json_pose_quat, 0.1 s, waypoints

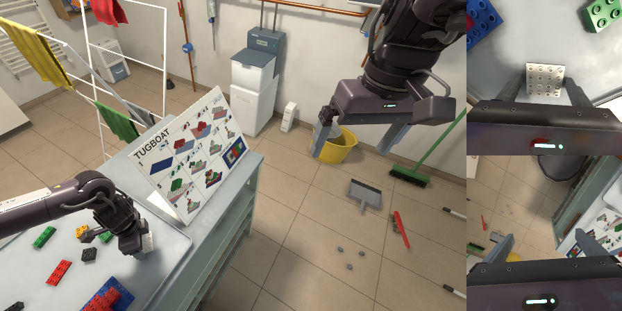R 387 -217 424, 0 0 -100, 0 100 0, 110. L 387 271 19, 0 0 -100, 96 29 0, 78. Base. Camera 134 -2 701, 66 -3 -75, -4 -100 0
{"right": {"position": [0.387, -0.217, 0.424], "rotation": [0.001, 0.000, -1.000, 0.000], "gripper": 0.110}, "left": {"position": [0.387, 0.271, 0.019], "rotation": [0.000, -0.594, -0.805, 0.001], "gripper": 0.078}, "base": [0.000, 0.000, 0.000]}

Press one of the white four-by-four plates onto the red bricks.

{"right": {"rotation": [0.000, 0.000, -1.000, 0.000]}, "left": {"position": [0.387, 0.271, 0.018], "gripper": 0.038}}
